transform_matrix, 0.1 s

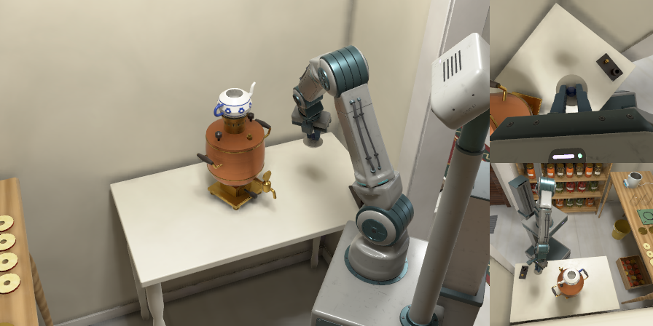R 354 -379 259, -2 -40 -92, -100 5 0, 16. Base. Camera -27 1106 1356, 30 -72 -62, -92 -38 0
matrix: -0.043 -0.999 -0.017 0.354 -0.916 0.046 -0.398 -0.379 0.399 -0.001 -0.917 0.259; gripper: 0.016
base: 0.000 0.000 0.000

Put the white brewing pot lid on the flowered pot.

matrix: 0.059 -0.998 0.031 0.383 -0.912 -0.067 -0.405 -0.379 0.406 -0.005 -0.914 0.303; gripper: 0.000
